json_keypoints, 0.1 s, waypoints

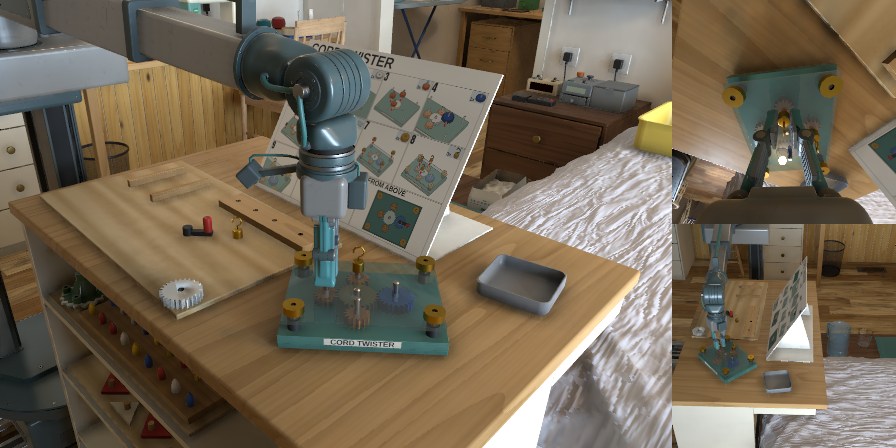R 924 45 67, 1 0 -100, -59 81 -1, 15. Base. Camera 1342 -390 430, -61 66 -44, 73 69 2
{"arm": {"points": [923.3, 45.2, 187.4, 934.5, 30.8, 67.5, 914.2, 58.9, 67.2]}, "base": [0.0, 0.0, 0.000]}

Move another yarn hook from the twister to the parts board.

{"arm": {"points": [922.8, 44.7, 191.8, 929.3, 36.1, 71.9, 919.6, 53.6, 71.8]}, "base": [0.0, -0.6, 0.000]}
